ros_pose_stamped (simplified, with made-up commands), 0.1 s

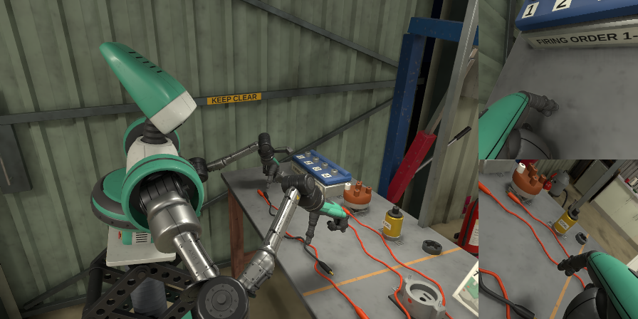R 481 -274 131, 5 -1 -100, 99 15 4, 96, tips 15 -12 123, 23 106 124, 6 106 125, -10 40 66, -21 39 60. L 550 246 31, -14 -16 -98, -66 -72 21, 96, tips 15 12 123, 23 -106 124, 6 -106 125, -10 -40 67, -21 -39 59. Base. Camera 31 -903 673, 28 88 -39, 95 -31 -3
right_pose: {position: {x: 0.4809, y: -0.2741, z: 0.1312}, orientation: {x: 0.652, y: 0.758, z: 0.012, w: 0.021}}
right_gripper: {position: 0.0960}
right_thumb: {thumb_x: 0.0151, thumb_y: -0.0123, thumb_z: 0.1230}
right_index: {index_x: 0.0233, index_y: 0.1055, index_z: 0.1243}
right_middle: {middle_x: 0.0059, middle_y: 0.1063, middle_z: 0.1253}
right_ring: {ring_x: -0.0096, ring_y: 0.0400, ring_z: 0.0661}
right_little: {little_x: -0.0210, little_y: 0.0387, little_z: 0.0601}
left_pose: {position: {x: 0.5496, y: 0.2463, z: 0.0313}, orientation: {x: 0.928, y: -0.357, z: -0.039, w: 0.100}}
left_gripper: {position: 0.0960}
left_thumb: {thumb_x: 0.0152, thumb_y: 0.0123, thumb_z: 0.1227}
left_index: {index_x: 0.0234, index_y: -0.1062, index_z: 0.1241}
left_middle: {middle_x: 0.0062, middle_y: -0.1065, middle_z: 0.1252}
left_ring: {ring_x: -0.0102, ring_y: -0.0404, ring_z: 0.0665}
left_little: {little_x: -0.0212, little_y: -0.0391, little_z: 0.0595}
base: {forward: 0.0000, left: 0.0000, turn_left: 0.000}

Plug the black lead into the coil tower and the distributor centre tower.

right_pose: {position: {x: 0.4812, y: -0.2741, z: 0.1238}, orientation: {x: 0.652, y: 0.758, z: 0.012, w: 0.021}}
right_gripper: {position: 0.0843}
right_thumb: {thumb_x: 0.0150, thumb_y: -0.0023, thumb_z: 0.1240}
right_index: {index_x: 0.0233, index_y: 0.0915, index_z: 0.1253}
right_middle: {middle_x: 0.0059, middle_y: 0.0953, middle_z: 0.1253}
right_ring: {ring_x: -0.0097, ring_y: 0.0400, ring_z: 0.0665}
right_little: {little_x: -0.0208, little_y: 0.0387, little_z: 0.0601}
left_pose: {position: {x: 0.5481, y: 0.2443, z: 0.0498}, orientation: {x: 0.922, y: -0.374, z: -0.039, w: 0.094}}
left_gripper: {position: 0.0786}
left_thumb: {thumb_x: 0.0152, thumb_y: -0.0037, thumb_z: 0.1247}
left_index: {index_x: 0.0234, index_y: -0.0922, index_z: 0.1251}
left_middle: {middle_x: 0.0062, middle_y: -0.0954, middle_z: 0.1252}
left_ring: {ring_x: -0.0103, ring_y: -0.0406, ring_z: 0.0666}
left_little: {little_x: -0.0209, little_y: -0.0390, little_z: 0.0595}
base: {forward: 0.0001, left: 0.0001, turn_left: 0.000}
